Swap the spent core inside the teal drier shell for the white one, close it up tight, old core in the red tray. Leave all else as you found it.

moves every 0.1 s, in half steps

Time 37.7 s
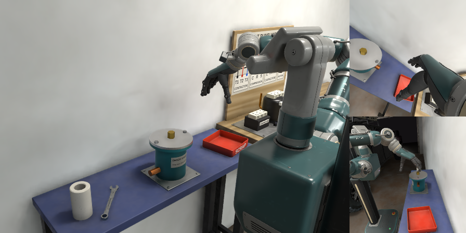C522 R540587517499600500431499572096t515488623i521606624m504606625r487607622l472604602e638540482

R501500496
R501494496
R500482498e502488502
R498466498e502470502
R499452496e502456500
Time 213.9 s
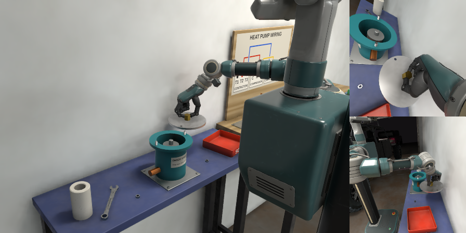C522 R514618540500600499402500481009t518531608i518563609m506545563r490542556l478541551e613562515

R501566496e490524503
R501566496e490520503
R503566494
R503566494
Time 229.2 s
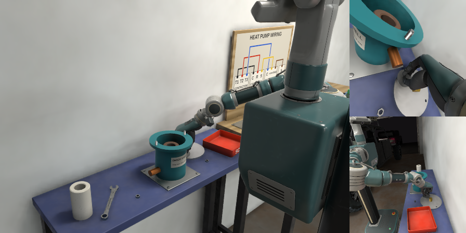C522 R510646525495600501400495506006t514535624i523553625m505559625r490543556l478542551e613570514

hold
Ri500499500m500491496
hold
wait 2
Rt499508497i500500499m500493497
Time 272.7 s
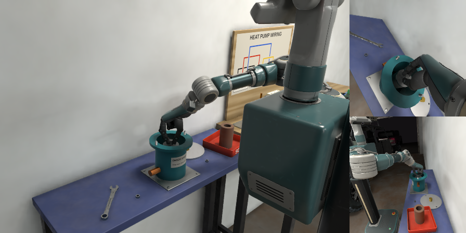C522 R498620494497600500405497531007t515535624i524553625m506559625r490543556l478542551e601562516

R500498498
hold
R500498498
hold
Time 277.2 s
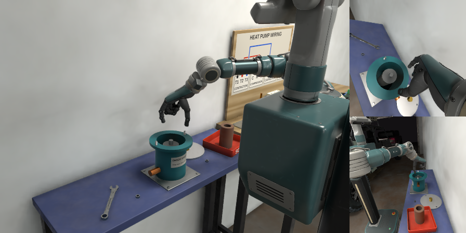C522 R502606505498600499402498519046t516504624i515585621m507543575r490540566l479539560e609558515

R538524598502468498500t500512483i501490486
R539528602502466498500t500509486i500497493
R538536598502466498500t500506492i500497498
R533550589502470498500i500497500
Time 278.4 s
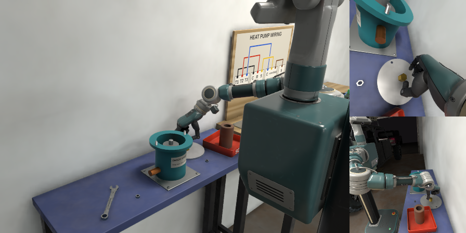C522 R514644539500600500402500481023t517521606i517573607m507544574r490540566l479539559e610576515

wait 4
R501498496
hold
hold
hold
R500510498
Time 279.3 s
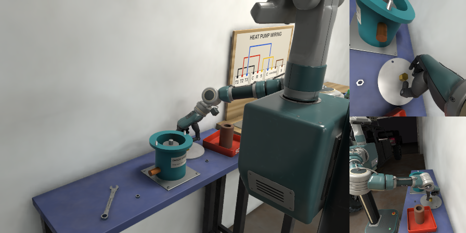C522 R514645539500600500402500481024t517520606i517574607m507544575r490540566l478539560e610576515

R500522498
R501530496
R499528496
R501518496
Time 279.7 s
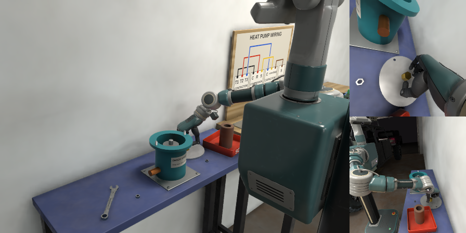C522 R514650539500600500402500481024t517520606i517574607m507544575r490540566l478539560e609579514

hold
hold
hold
hold
Rt500505500i500496500
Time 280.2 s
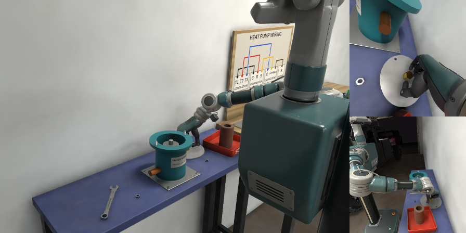C522 R514651539500600500402500481024t517520606i517574607m507544575r490540566l478539560e609579514

hold
Ri500496501
Rt500502500i500496501
Rt500502500i500495500
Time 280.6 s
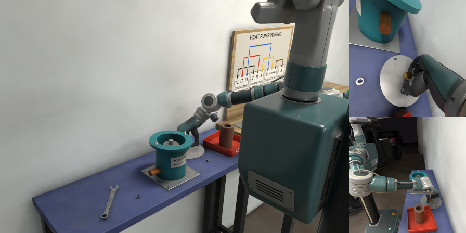C522 R514651539500600500402500481016t517525606i517568608m507544575r490540566l478539560e609579514

Ri501495500
Rt501503500i501495500
Ri500497500
Rt501503500i500500499
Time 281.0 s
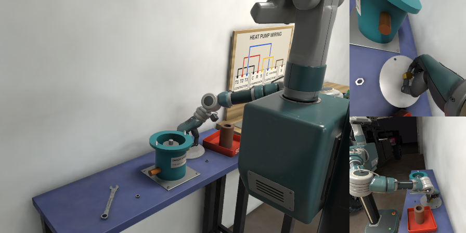C522 R514651539500600500402500481011t518529607i518564608m507544575r490540566l478539560e609579514

Rt500502500
Rt500506497i502491496m500500498r500500499l500501499
Rt501514493i503483492m500500497r500500497l501500497
Rt502520489i504478487m500500497l501500497
Rm500500497r500500497l501501497
R500496498t503522488i505478487m500500497r500500497l501501497
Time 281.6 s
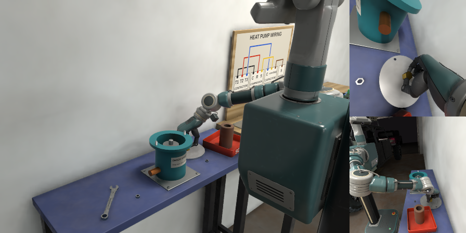C522 R514651539500600500402500481009t518530606i519563608m507544571r490540563l479539557e609579514

R498492498t502522488m500500497r500500497
R498478498i504478486m500500497r500500497l500500498
R498458498
R498426498t502522486m500500497r500501497l500500498e510468501
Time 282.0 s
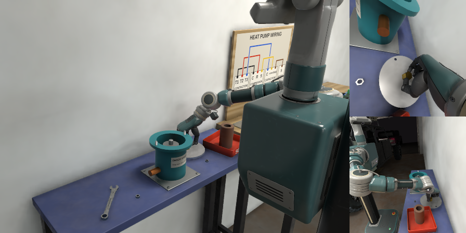C522 R514648539500600500402500481009t518530607i518562609m507544567r490540559l479540554e610578514

R499394496e512460502
R496376498m500500497l500501498e508454503
R496372498e510458499
R496376498m500501498r499501499e504462501
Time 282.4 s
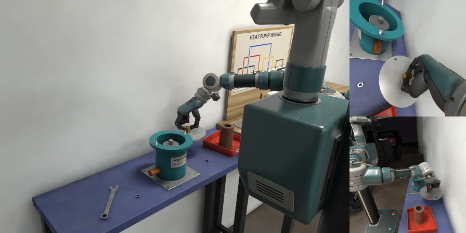C522 R514627539500600500402500481008t519530607i518562609m507544564r490541557l479541552e613569515

R497376496500502500500e502458498
R491400477500508500500
R479432445500516500500i505478484r500502499l500501499
R469466413500526500500
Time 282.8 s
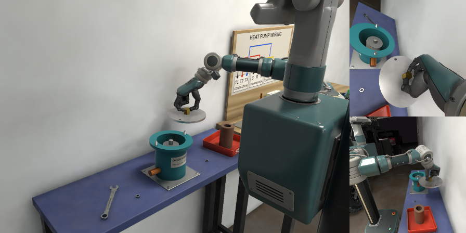C522 R512608535500600500401500486009t519530607i518562609m507545563r490542556l478541551e614562514

R461484394500532500500
R458494384498536500500
R457496380498538500500e471476504
R458496386500536502500e461472505
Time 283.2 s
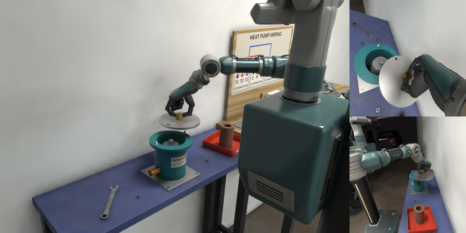C522 R505607513501600500400501510009t519530607i518562609m507545563r490543556l478542551e612559514

R463496394500534502500e449476506
R470502416498528500500e451486506
R481512443498518500500e461494503
R490514470500510500500
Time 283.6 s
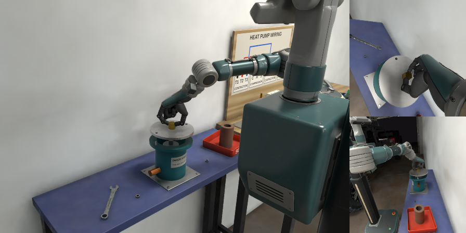C522 R499608496500600500404500528009t519530607i518562609m507545563r490543556l478542551e602555515

hold
hold
hold
hold
hold
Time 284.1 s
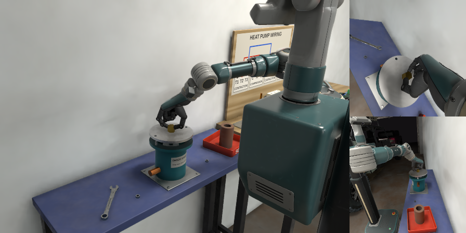C522 R499610495500600500405500530009t519530607i518562609m507545563r490543556l478542551e601555515

Rt499522486
hold
hold
R501498496500496500500
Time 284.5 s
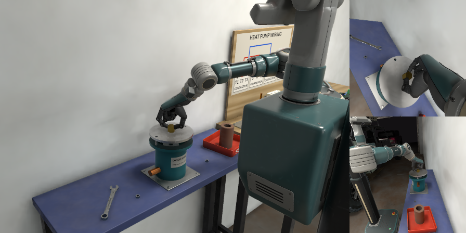C522 R499610495500600500405500530009t518530607i518563609m507545563r490543556l478542551e601555515

R499500496500490500500
R499502496500488500500
R498500498500488500500
hold
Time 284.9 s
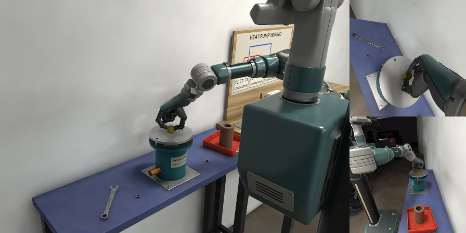C522 R498611495500600500402500522009t517530607i518563609m507545563r490543556l478542551e602556515

hold
hold
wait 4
R501496496500504500500
R501494496500508500500
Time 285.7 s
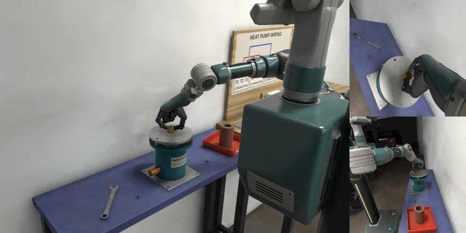C522 R498611495500600500403500523009t517530607i518563609m507545563r490543556l478542551e602556515

R501494494500512502500
R501494494500510502500
R501496496500506500500
hold
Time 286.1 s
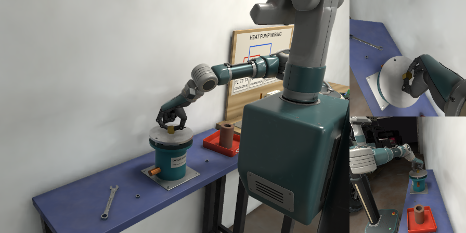C522 R499611495499600499404500529009t517530607i518563609m507545563r490543556l478542551e601556515

R500494498500502500500
R501494496
hold
hold
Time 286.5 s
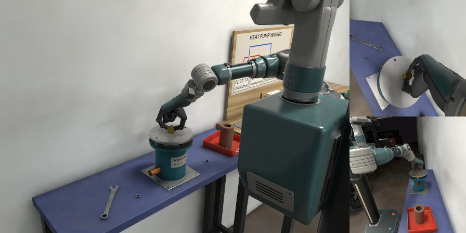C522 R499611495499600499405500530009t517530607i518563609m507545563r490543556l478542551e601556515

hold
R500496498
R500498498500500502500
R500500498
R501502496
R499504496
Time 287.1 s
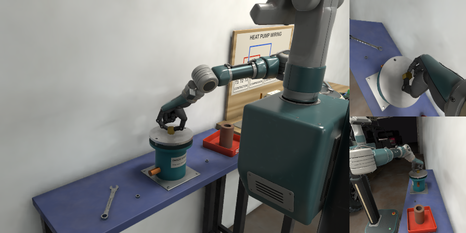C522 R499612495499600499405499530009t517530607i518563609m507545563r490543556l478542551e602557516

R499506496
R501506496
R500506498
R500508498
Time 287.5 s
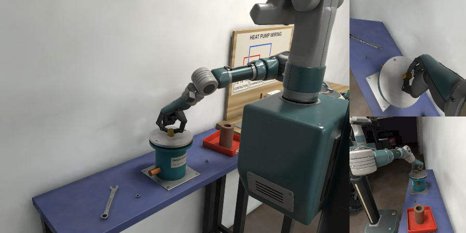C522 R499614495498600499405499530009t517530607i518563609m507545563r490543556l478542551e602558516

R500508498
R501508496
R501508496
R501496496
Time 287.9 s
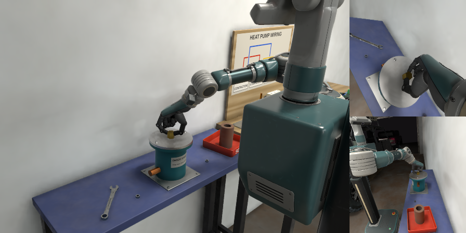C522 R498616495498600499405498530009t517530607i518563609m507545563r490543556l478542551e601559516

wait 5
Rt502522487i505478485
R500498498t500511495i502488494
Rt500499500i500499500
Ri500501500
Rt500498500i500502500
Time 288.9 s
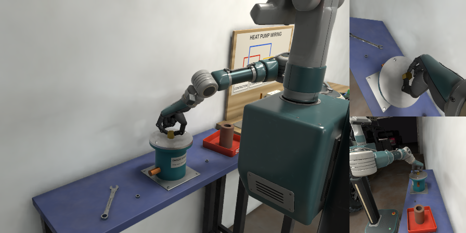C522 R499615495498600499405499530011t517529608i517564610m507545563r490543556l478542551e601559516

Rt500498499i500502499
Rt500497499i500503499
Rt499493500i499507499m500499505r500499502l500499501
Rt499496499m500498507r500498506l501498505
Rm500498507r500498504l500498504
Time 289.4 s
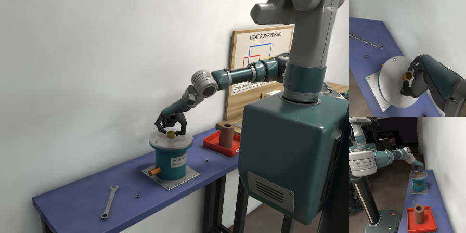C522 R499615495498600499405499530020t517522607i517570608m507543567r490542558l478541552e601559516

Ri500500499m500500506r500497504l501499505
Rr500498504l501499504
R501498496m500501503l501499504
Rl500500502
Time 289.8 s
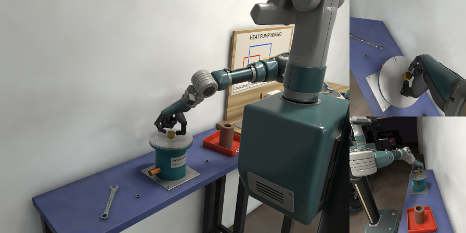C522 R499615495498600499405499530020t516523606i517571608m507544574r490539564l479539559e601559516

R501496496r500501502l500500501
R498484498
R498466498
R498464498
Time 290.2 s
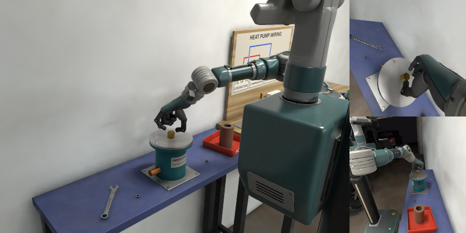C522 R498611495498600499405499530020t516523606i517571608m507544574r490540566l479539559e601558516

hold
hold
hold
hold
R502498498
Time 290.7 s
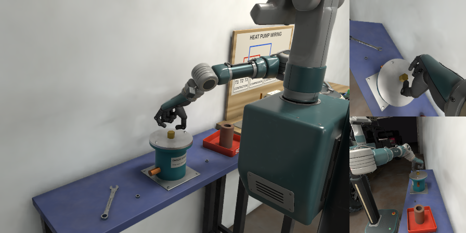C522 R498610495498600499405499530020t516523606i517571608m507544574r490540566l479539559e602557516

R514490504t501505500i501495500
R528482514500502500500
R547486526500502502500
R564500536502502502500i500498500
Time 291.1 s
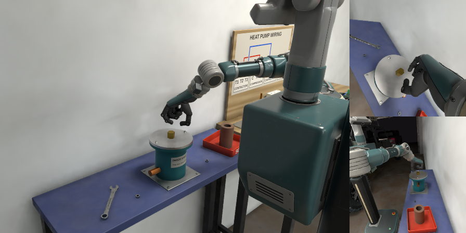C522 R505608499498600499405498531013t517527606i518566607m507544574r490540566l479539559e608557515

R579514546502502502500t500501500
R588524552502504502500t500500499i500497499e605522469
R590536552502504502500t500506498i501492497m500500497r500500498l500501498e604524463
R586548549504504501500t500501500i500499500m499500500r500500501l501500500
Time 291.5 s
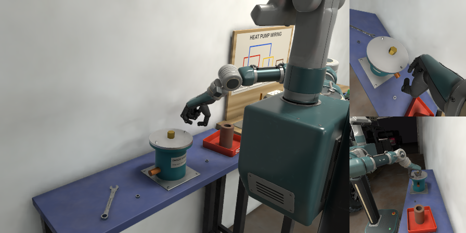C522 R522614510496600500406496533007t517531605i518560606m507544572r490540565l478539558e628562509

R575566542i499503501r500500501l500500501
R562584534502502500500m500500502
R543598524t500499501
R528606514
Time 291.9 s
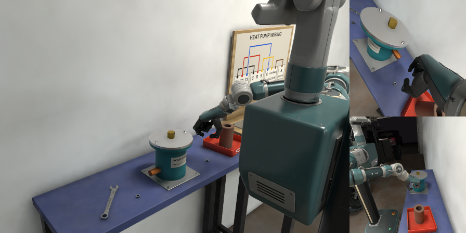C522 R533631517495600501406495534010t517529606i518565607m506544574r490540566l478539560e640567504

R514606504
R506600499
R502582496
R502558496e481510510
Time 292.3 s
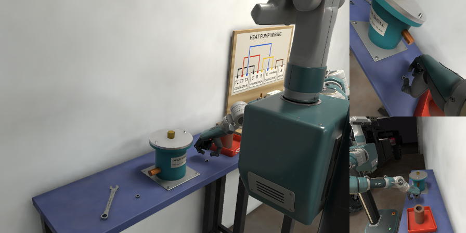C522 R534650518496600501406495534010t517529607i518565607m506544574r490540566l478539560e637572505

R501530496
hold
hold
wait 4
R498500498
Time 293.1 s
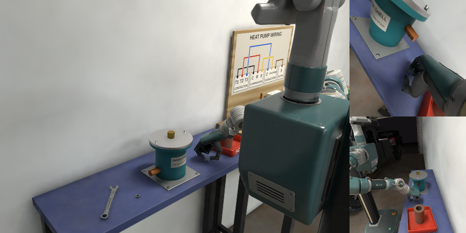C522 R534652518495600501406495534010t517529607i518565607m506544574r490540566l478539560e636572506

R498504502502498500500
R498508504
R498510502
R500510500500498500500
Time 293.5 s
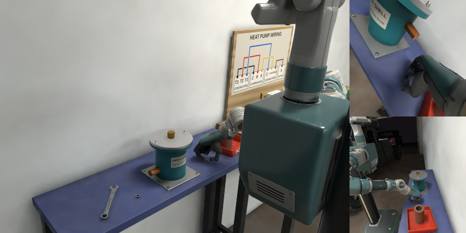C522 R534654519495600502406495533010t517529607i518565607m506544574r490540566l478539560e635572506

R500510498
R500510498
R501510496
R500510498
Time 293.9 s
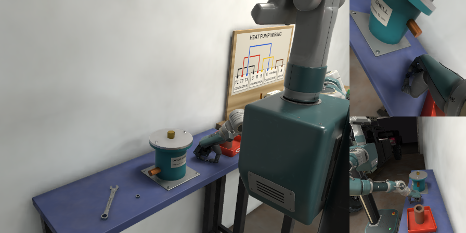C522 R534656519495600502406495533010t517529607i518565607m506544574r490540566l478539560e634573506

R501512496
R500498498
R500498498
hold
